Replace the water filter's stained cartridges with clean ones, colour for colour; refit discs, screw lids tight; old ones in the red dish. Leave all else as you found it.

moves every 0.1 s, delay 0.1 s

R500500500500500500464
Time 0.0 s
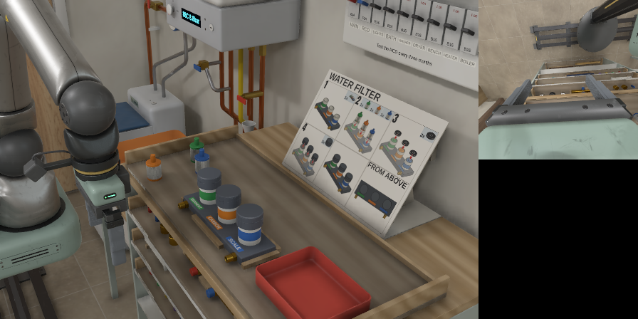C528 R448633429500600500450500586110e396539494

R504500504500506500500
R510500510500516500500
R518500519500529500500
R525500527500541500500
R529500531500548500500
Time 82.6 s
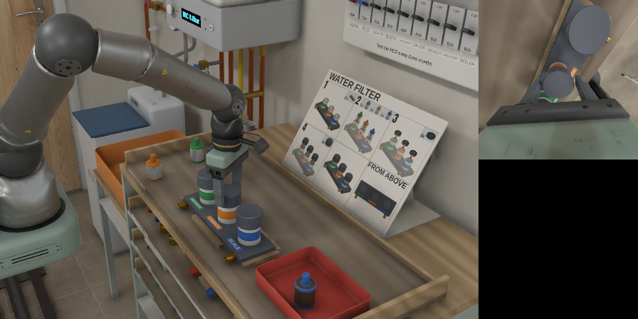C528 R495666515500600500441500419068e431562471

R500500500500557500500
R500500500500559500500e496487521
R500500500500559500500
R500500500500558500500
R500500501500558500500
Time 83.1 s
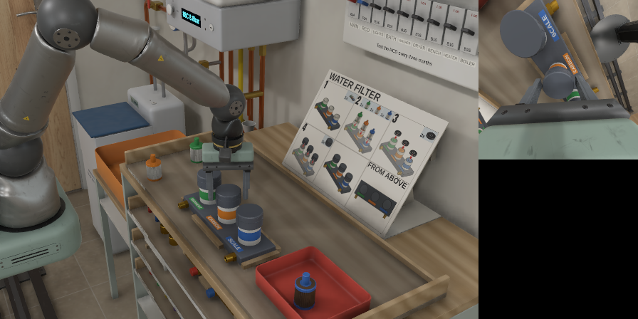C528 R495666515500600500401500517068e429554484

R500500500500559500500
R500500499500559500500e498494517
R500500500500558500500
R500500500500558500500
R500499501500559500500
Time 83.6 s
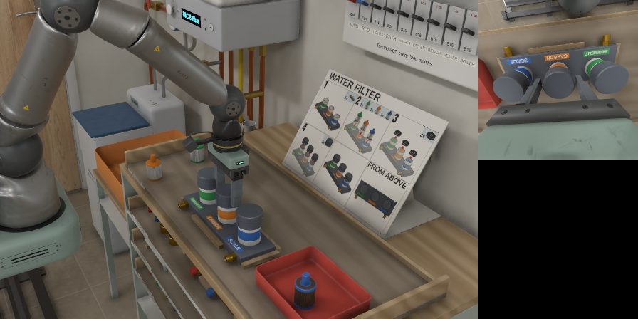C528 R495666515500600500472500596068e427551494

R500499500500559500500
R500500500500558500500e499498513
R500500500500558500500
R500500499500559500500
R500500500500559500500
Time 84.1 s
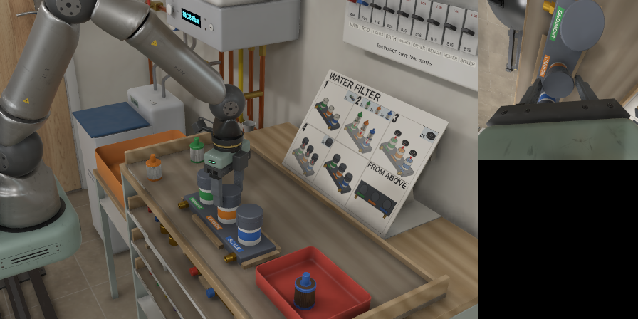C528 R495666515500600500575500566068e427549503

R500500500500558500500
R500500500500558500500
R500500500500559500500e500499510
R500500500500559500500
R500500500500554500500
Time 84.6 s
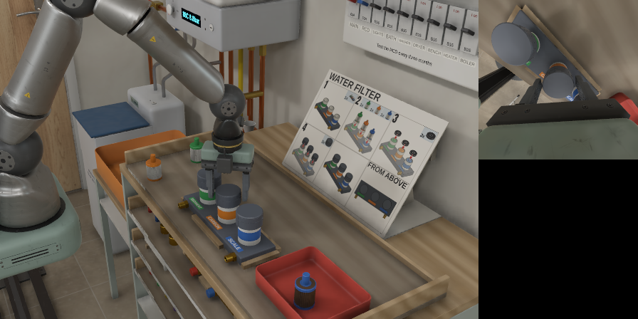C528 R495666515500600500588500452068e426548510

R500500501500533500500
R500500500500511500460
R500500499500502500460
R500500500500500500460
R500500500500500500490
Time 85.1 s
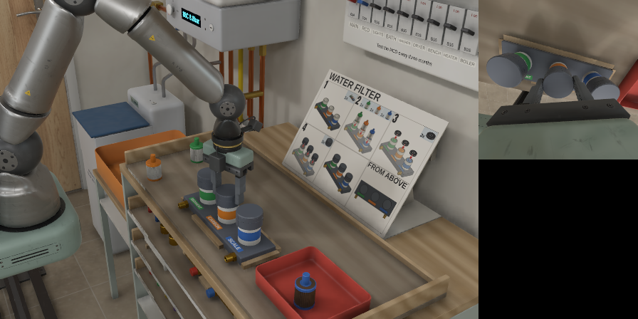C528 R495666515500600500576500436058e426548512

R500500500500500500490
R500500500500499500490
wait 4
R500500500500476500500
R500500500500451500500
R500500500500442500500e500501485
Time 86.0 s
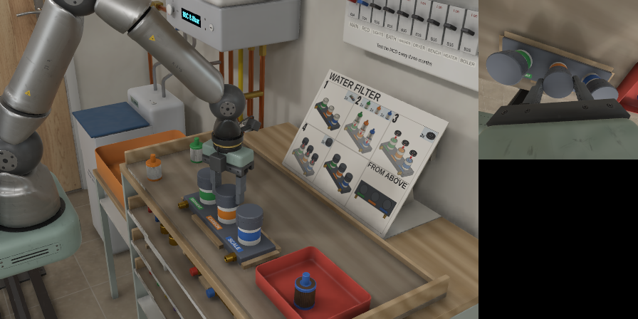C528 R495666515500600500595500468058e426548510

R500500500500441500500
R500500500500441500500
R500500500500441500500
R500500500500441500500
R500500500500441500500e501502483
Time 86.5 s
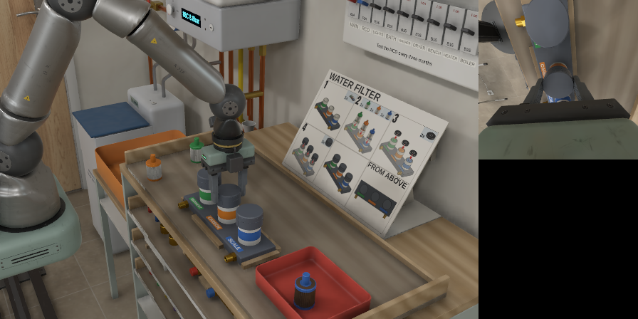C528 R495665515500600500577500563058e427549503

R500500500500441500500
R500500500500442500500
R500500500500442500500
R500500500500441500500
R500500500500441500500e502505480
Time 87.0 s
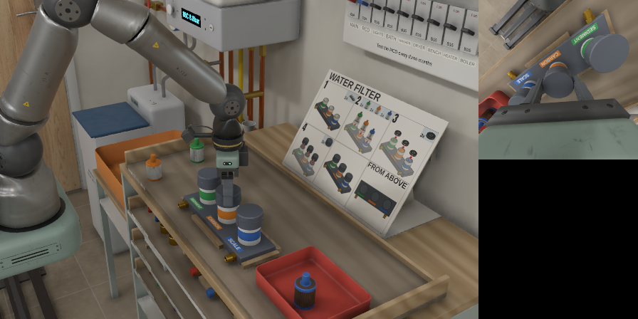C528 R495665516500600500477500597058e427551494

R500500500500441500500
R500500500500441500500
R500500500500442500500
R500500500500442500500e503510477
R500500500500441500500
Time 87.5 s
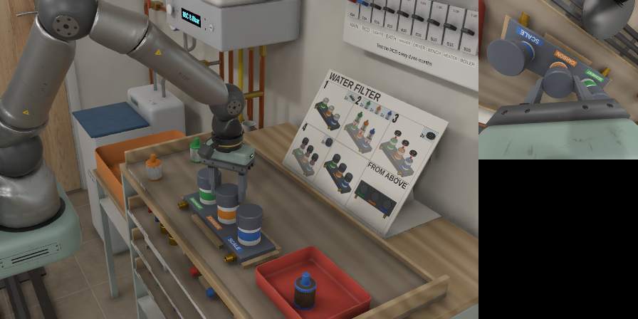C528 R495665516500600500402500521058e428555483

R500500499500441500500
R500500500500441500500
R500500500500441500500e505515475
R500500500500446500500
R500500500500467500500
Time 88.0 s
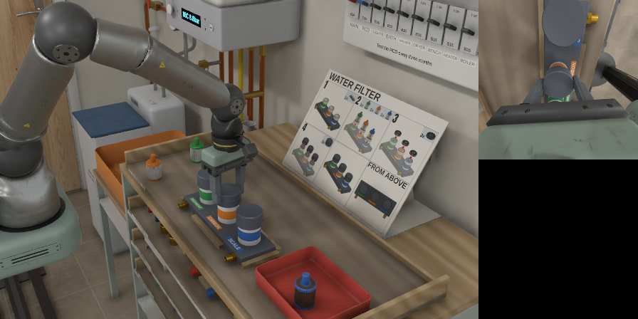C528 R495665516500600500438500421058e431562470

R500500500500488500510
hold
hold
hold
R500500500500505500500
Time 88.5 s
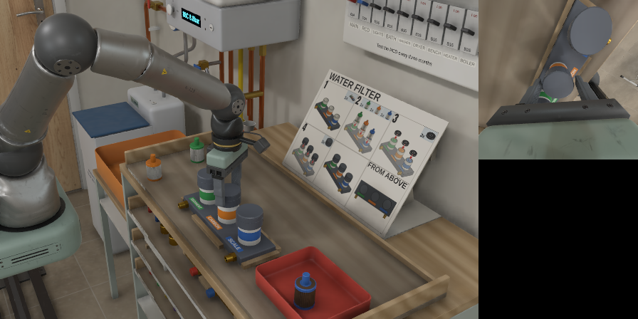C528 R495665515500600500455500411068e431563469

R500501500500525500500
R500501500500547500500
R500500500500557500500e496486522
R500499500500559500500
R500500500500559500500
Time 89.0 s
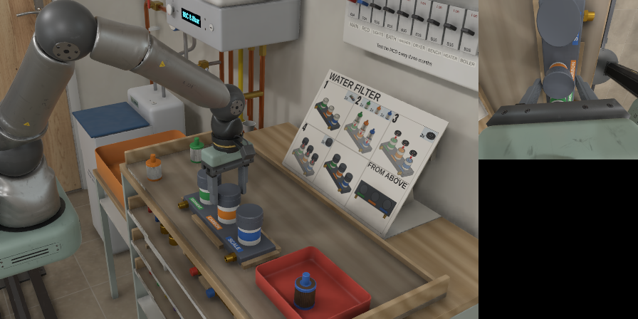C528 R495665516500600500408500462068e429557479

R500500500500558500500
R500500500500558501500e498492519
R500499500500559501500
R500499500500559500500
R500500500500558500500
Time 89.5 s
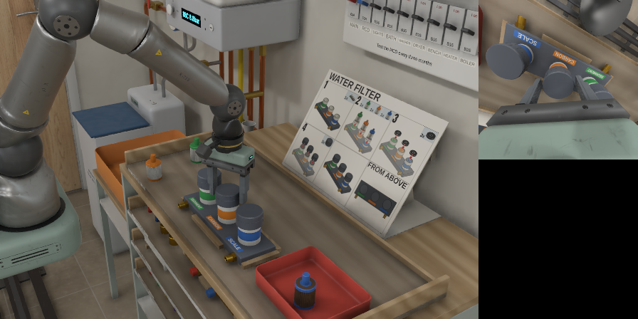C528 R495665515500600500426500567068e428552491

R500500500500558500500e498496516
R500500500500559500500
R500500500500559500500
R500500500500558500500
R500500500500558500500e499497513
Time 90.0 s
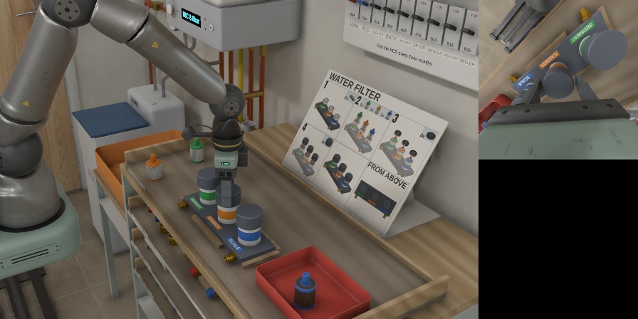C528 R495665515500600500538500592068e427549500

R499500500500559500500
R500500500500559500500
R500500500500559500500
R500500500500558500500
R500500500500554500500e500500509
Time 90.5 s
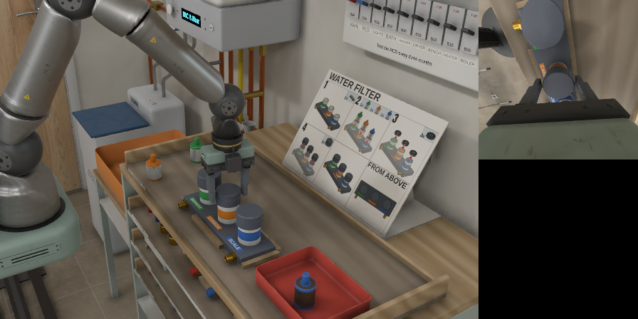C528 R495665515500600500599500516068e426548508

R500500500500534500500
R500500499500512500460
R500500501500501500460
R500500501500499500460
R500500500500500500490
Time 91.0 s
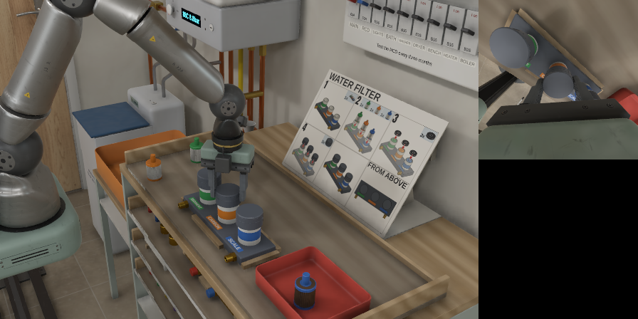C528 R495665515500600500597500475058e426548509

R500500500500496500490
R500500500500475500490
R500500501500452500500
R500500501500443500500
R500500501500442500500
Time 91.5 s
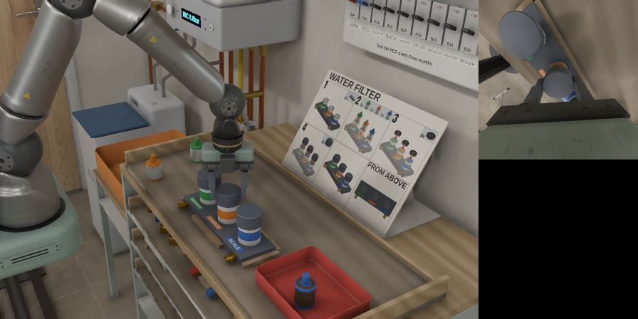C528 R495665515500600500597500523058e426549506

R500500500500441500500e501502484
R500500500500441500500
R499500500500441500500
R499500500500441500500
R499500500500441500500e501504482
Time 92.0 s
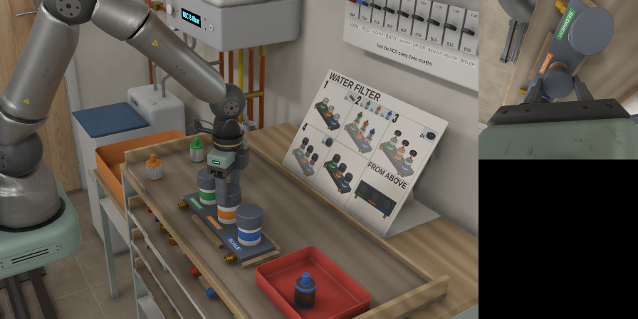C528 R495665515500600500521500598058e427550498

R499500500500442500500
R499500500500441500500
R499500500500441500500
R499500500500441500500e502507479
R499500499500441500500
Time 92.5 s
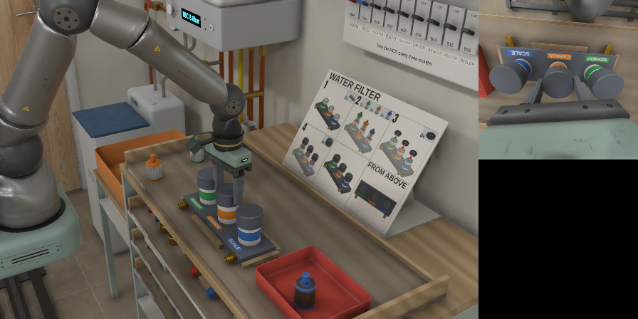C528 R495665516500600500421500561058e428553488

R500500499500442500500
R500500499500442500500
R500500499500441500500e504512476
R500500499500441500500
R500500499500442500500
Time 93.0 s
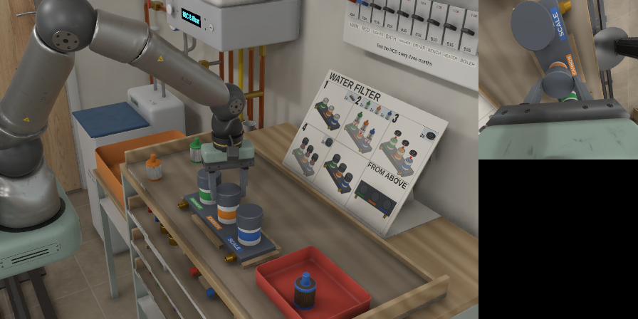C528 R495665516500600500411500455058e430558476

R500500499500445500500
R500500499500466500500
R501500500500489500500
hold
R501500500500500500500
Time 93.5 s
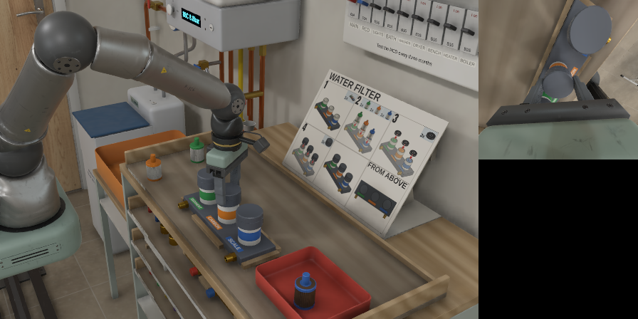C528 R495665516500600500455500411058e431562470

R501500500500500500510
hold
hold
hold
R499500500500504500500e500501499
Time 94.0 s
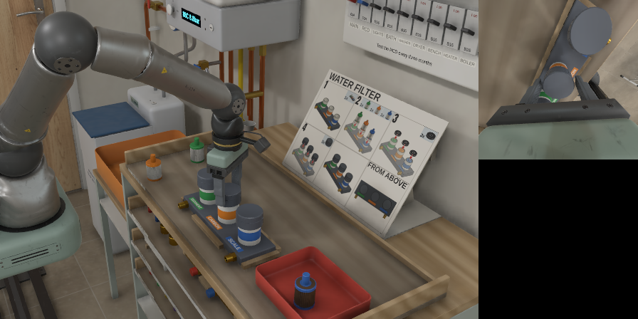C528 R495665516500600500455500411068e431562470

R499500500500525500500e498495507
R500500500500547500500
R500500500500557500500
R500500500500559500500
R500500500500559500500
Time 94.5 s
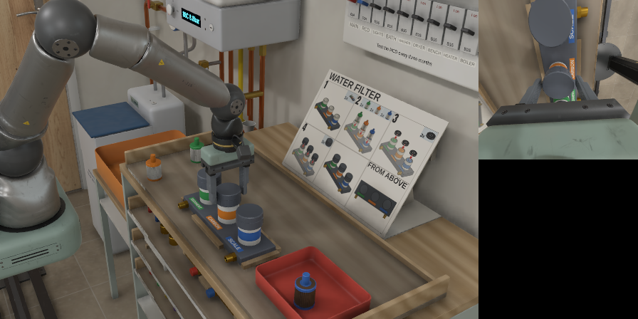C528 R495665515500600500404500472068e429556479

R500500500500558500500e498490520
R500500500500558500500
R500500500500559500500
R500499500500559501500
R500499500500558500500e498496517
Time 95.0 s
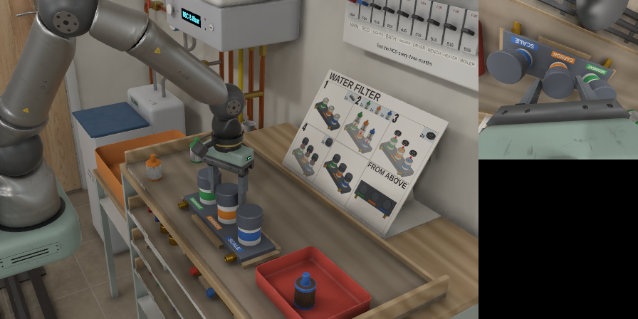C528 R495665515500600500434500575068e428551491

R500500500500558500500
R500500500500559500500
R500500500500559500500
R500500500500558500500
R500500500500558500500e500498512
